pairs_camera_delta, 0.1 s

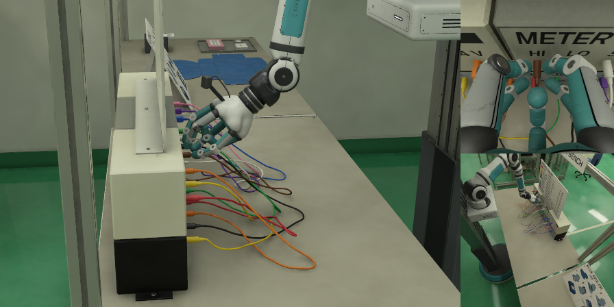R -79 -12 1551, -76 63 14, 44 35 82, 28, tips 0 -25 147, 24 -7 146, 12 16 146, 13 -17 93, -19 -6 147. Base. Camera 716, 0 -94 -35

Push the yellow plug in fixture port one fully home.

position x=+24 y=-15 z=-5 grip=+1 thumb thumb_x=+0 thumb_y=+0 thumb_z=+0 index index_x=+0 index_y=+0 index_z=+0 middle middle_x=+0 middle_y=+1 middle_z=+0 ring ring_x=+0 ring_y=+0 ring_z=+0 little little_x=+0 little_y=+0 little_z=+0 | base forward=+0 left=+0 turn_left=+0.0
